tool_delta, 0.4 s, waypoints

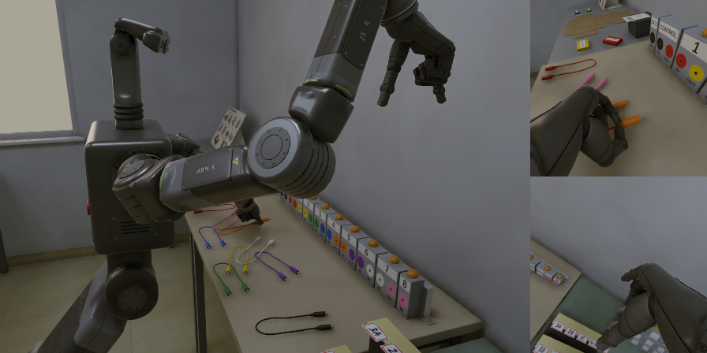R 249 81 700, 0 100 0, 94 0 33, 72, tips 15 -12 123, 15 106 124, 6 44 74, -10 40 66, -21 39 60. L -16 622 1400, 44 88 16, 37 -2 -93, 0, tips 18 -37 106, 19 -53 108, 7 -45 63, -10 -42 56, -22 -42 51. Base. Camera 652, 0 30 95, 100 -1 0

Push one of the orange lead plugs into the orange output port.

R500500500500500500499t500500500i500500500m500500501r500500501l500500500 L536587450473497489501t500496498i501504498m500500501r500499501l500500501 B500500500
